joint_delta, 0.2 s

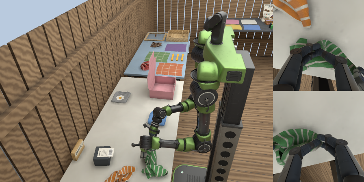R joints -43 -4 106 18 -62 142, 391 87 92, 14 0 -99, -26 -97 -4, 0, tips 0 -3 141, 12 5 143, -12 6 144. L joints 15 -11 112 42 -94 91, 426 232 92, 13 0 -99, 22 -98 3, 0, tips 0 1 140, 12 -3 143, -12 -3 143. Torso joints 715. Base. Camera 152 1161 1299, 24 -79 -56, -97 -24 -7

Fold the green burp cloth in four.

R499501500494497504500t500513493i500489494m500487494 L499500501500501501500t500489493i500509495m500511495 B500500500
